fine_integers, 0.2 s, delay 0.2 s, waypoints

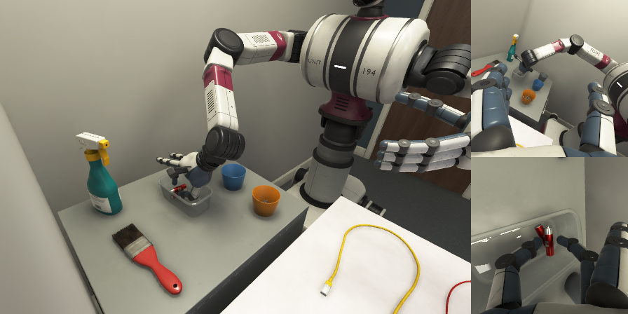R 660 -183 35, 22 -58 -79, -7 -81 58, 22, tips 0 -21 145, 23 97 134, 0 19 147, -23 101 131. L 474 238 331, 20 -98 -9, -89 -22 41, 126, tips 0 76 145, 23 -74 147, 0 -74 147, -23 -74 147. Camera 944 308 480, -62 -59 -52, -71 70 6
65999,-18350,3462,25018,11,3121,2235,0,-2056,14477,2303,9713,13401,0,1949,14706,-2303,10083,13052,47405,23819,33123,15682,-8021,10044,12610,0,7575,14485,2303,-7410,14652,0,-7410,14652,-2303,-7410,14652

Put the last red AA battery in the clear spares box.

65930,-18373,6726,25073,58,3207,2840,0,-2567,14477,2303,10297,12880,0,2460,14646,-2303,10183,12957,47415,23824,33131,15684,-8016,10045,12610,0,7575,14485,2303,-7410,14652,0,-7410,14652,-2303,-7410,14652
